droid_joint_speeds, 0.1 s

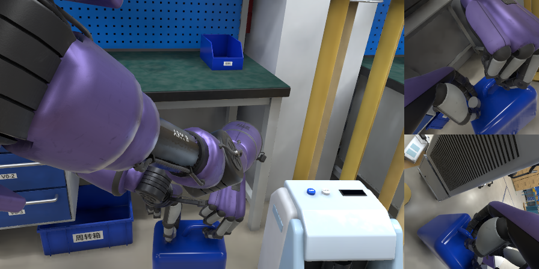R joints 57 4 -39 31 41 -105 144, 765 -231 406, -11 48 -87, -73 -63 -26, 13, tips 26 61 216, 41 102 219, 11 99 218, -17 75 98, -39 73 89. L joints 51 -6 -88 65 8 -88 108, 686 -115 389, 0 -1 -100, -88 -47 0, 37, tips 27 -49 218, 42 -112 220, 11 -113 220, -17 -70 115, -38 -68 104. Torso joints 334. Camera -82 -648 1249, 78 43 -46, 51 -86 6

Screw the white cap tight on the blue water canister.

[0.01, -0.01, 0.00, -0.03, 0.00, 0.01, -0.01, 1.00, 0.000, 0.000, 0.000, 0.000, 0.000, 0.000, 0.000, 0.000, 0.000, 0.000, 0.000, 0.000, 0.000, 0.000, 0.000, 0.04, 0.09, -0.08, 0.11, 0.04, 0.18, -0.29, 0.88, 0.011, -0.099, -0.035, -0.005, 0.060, -0.018, -0.003, 0.052, -0.019, 0.000, 0.000, 0.000, 0.011, -0.003, -0.004, 0.000]
